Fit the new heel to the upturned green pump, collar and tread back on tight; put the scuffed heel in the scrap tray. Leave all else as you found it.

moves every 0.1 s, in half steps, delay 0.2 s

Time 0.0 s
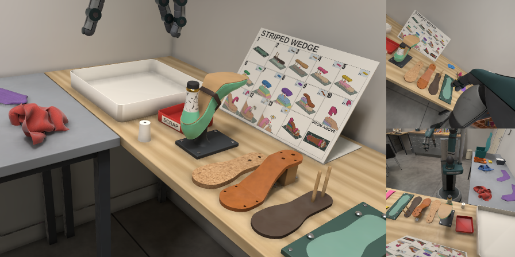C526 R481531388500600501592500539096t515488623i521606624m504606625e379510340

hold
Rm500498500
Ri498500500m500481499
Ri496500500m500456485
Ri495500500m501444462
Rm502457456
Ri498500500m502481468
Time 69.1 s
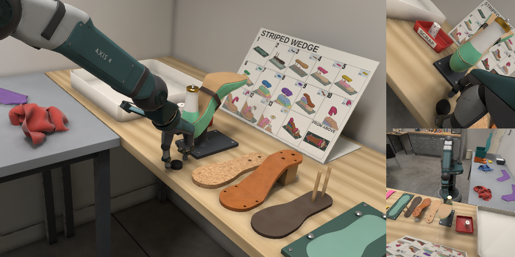C526 R500628464500600500569500573026t515518624i515574625m506544574e432528386

Rt500504500i500495500
Rt500504500i500495500
Rt500504500i500495500
Rt499504500i500495500
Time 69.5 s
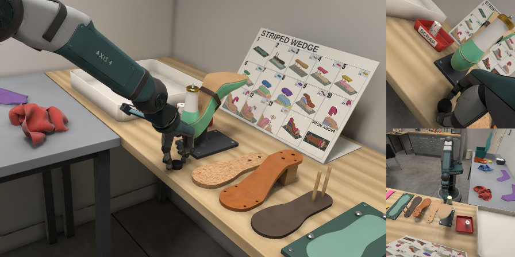C526 R500629464500600500569500573020t516522624i515569625m506544574e432528387

Rt499502499i500497499
Rt500508498i501492497m500500498
Rt501514497i502486496m500500497
Rt502516496i502485495
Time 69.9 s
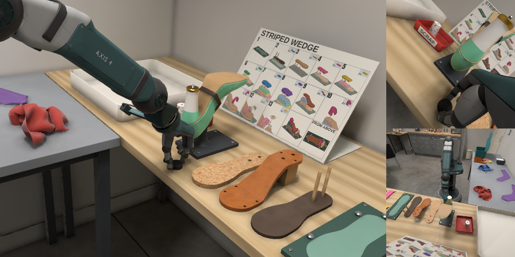C526 R500629464500600500569500573016t515524625i515566626m506544574e432528387

Rt502516496i502486496m500500497
Rt502514497i502488497m500500497
R500496500t501507499i501494499m500500497
R501474498m500500497
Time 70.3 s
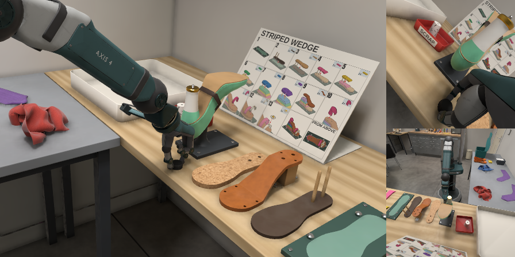C526 R500629464500600500569500573014t515525624i515564625m506544571e432528387

R505446497t500506499m500500497
R513418490500504500500m500500497
R523400488
R528392492500504500500m500500497
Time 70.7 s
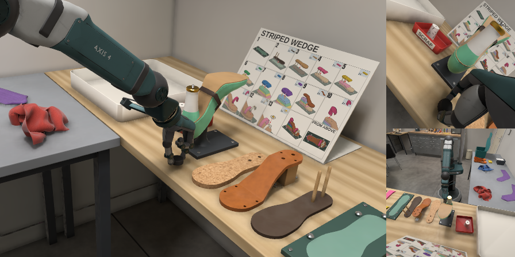C526 R500623463500600500569500573015t515525624i515565625m507544567e430526385

R527390502500504500500
R524392515500502500500
R518396531500498500500
R511406552500494500500
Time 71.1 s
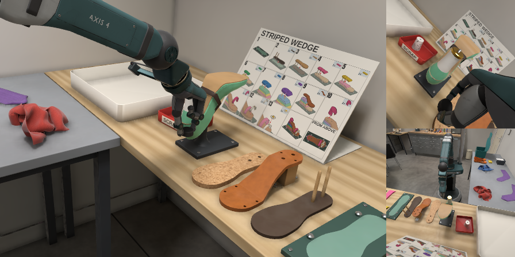C526 R505601462500600500571500570015t515525624i515565625m507544564e427522380

R505418565500492500500
R498434572500492500500t501508498i501492498m500501500
R494454571500492500500
R494486559500492500500
